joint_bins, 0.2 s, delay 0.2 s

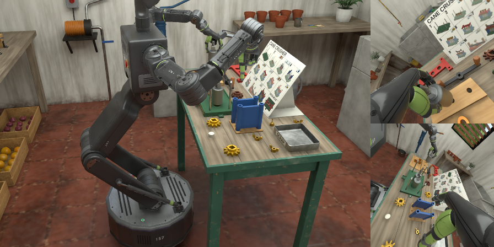R joints 104 86 -71 104 124 -93 -34, 348 -363 1117, -2 0 -100, 45 89 -1, 96, tips 15 -12 123, 24 105 124, 6 106 125, -10 41 66, -22 39 60. L joints 108 73 -104 113 75 -61 37, 488 319 980, -1 -1 -100, -99 13 1, 48, tips 15 -14 125, 24 -77 126, 6 -77 126, -10 -42 56, -22 -42 51. Torso joints 379. Base. Camera -231 -1501 1615, 25 83 -50, 96 -29 0

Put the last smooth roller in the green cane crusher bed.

127 129 128 128 128 129 127 255 128 128 128 128 128 128 128 128 128 128 128 128 128 128 128 138 124 128 132 132 119 136 89 128 128 128 128 128 128 128 128 128 128 128 128 128 128 128 129 128 128 128
